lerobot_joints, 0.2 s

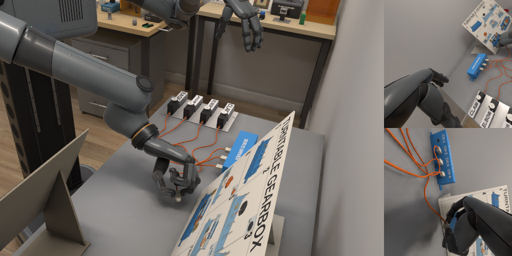R joints 88 37 -102 80 -155 40 -129, 698 -42 32, 55 -34 -76, 67 73 16, 1, tips 16 32 107, 25 56 109, 6 44 68, -13 40 60. L joints 8 57 14 133 56 -97 30, 492 354 245, 0 0 -100, -100 0 0, 96, tips 17 13 122, 29 -106 123, 6 -107 125, -18 -107 121. Torso joints 617. Base. Camera 1064 -431 564, -56 62 -55, 71 70 8
{"right_j1.pos": 87.8, "right_j2.pos": 36.8, "right_j3.pos": -102.3, "right_j4.pos": 80.4, "right_j5.pos": -154.7, "right_j6.pos": 40.3, "right_j7.pos": -129.2, "right_grip.pos": 1, "right_thumb_x.pos": 15.9, "right_thumb_y.pos": 32.5, "right_thumb_z.pos": 107.2, "right_index_x.pos": 24.7, "right_index_y.pos": 55.7, "right_index_z.pos": 108.5, "right_middle_x.pos": 5.6, "right_middle_y.pos": 44.0, "right_middle_z.pos": 68.0, "right_ring_x.pos": -13.3, "right_ring_y.pos": 40.3, "right_ring_z.pos": 59.9, "left_j1.pos": 8.3, "left_j2.pos": 57.3, "left_j3.pos": 14.4, "left_j4.pos": 132.7, "left_j5.pos": 55.8, "left_j6.pos": -97.0, "left_j7.pos": 30.2, "left_grip.pos": 100, "left_thumb_x.pos": 16.9, "left_thumb_y.pos": 12.7, "left_thumb_z.pos": 121.9, "left_index_x.pos": 29.1, "left_index_y.pos": -106.0, "left_index_z.pos": 123.5, "left_middle_x.pos": 5.6, "left_middle_y.pos": -106.9, "left_middle_z.pos": 124.6, "left_ring_x.pos": -18.0, "left_ring_y.pos": -107.0, "left_ring_z.pos": 121.0, "t1.pos": 617.1, "forward.pos": 0.0, "left.pos": 0.0, "turn_left.pos": 0.0}

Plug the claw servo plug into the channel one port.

{"right_j1.pos": 91.0, "right_j2.pos": 37.6, "right_j3.pos": -102.8, "right_j4.pos": 83.7, "right_j5.pos": -152.6, "right_j6.pos": 37.0, "right_j7.pos": -132.6, "right_grip.pos": 0, "right_thumb_x.pos": 18.2, "right_thumb_y.pos": 42.1, "right_thumb_z.pos": 102.9, "right_index_x.pos": 23.7, "right_index_y.pos": 47.6, "right_index_z.pos": 104.1, "right_middle_x.pos": 5.6, "right_middle_y.pos": 44.0, "right_middle_z.pos": 65.4, "right_ring_x.pos": -13.2, "right_ring_y.pos": 40.8, "right_ring_z.pos": 57.8, "left_j1.pos": 8.4, "left_j2.pos": 57.3, "left_j3.pos": 14.4, "left_j4.pos": 132.6, "left_j5.pos": 55.8, "left_j6.pos": -97.0, "left_j7.pos": 30.2, "left_grip.pos": 100, "left_thumb_x.pos": 16.9, "left_thumb_y.pos": 12.7, "left_thumb_z.pos": 121.9, "left_index_x.pos": 29.1, "left_index_y.pos": -106.0, "left_index_z.pos": 123.5, "left_middle_x.pos": 5.6, "left_middle_y.pos": -106.9, "left_middle_z.pos": 124.6, "left_ring_x.pos": -18.0, "left_ring_y.pos": -107.0, "left_ring_z.pos": 121.0, "t1.pos": 617.0, "forward.pos": 0.0, "left.pos": 0.0, "turn_left.pos": 0.0}
